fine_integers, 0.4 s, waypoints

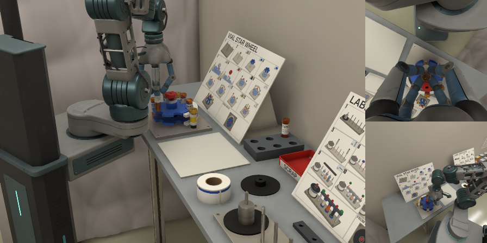R 283 -77 149, 0 0 -100, 72 70 0, 18, tips 0 -19 156, 18 0 157, 0 19 157, -19 0 157. Base. Camera -757 -1177 687, 66 63 -40, 68 -73 -4
28329,-7719,14892,12200,28944,-39,1817,0,-1855,15639,1843,0,15709,0,1862,15686,-1860,0,15712,0,0,0

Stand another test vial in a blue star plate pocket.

28356,-7737,14068,12179,28881,238,317,0,-1155,15338,370,0,14970,0,390,14964,-390,0,14984,0,-1,0
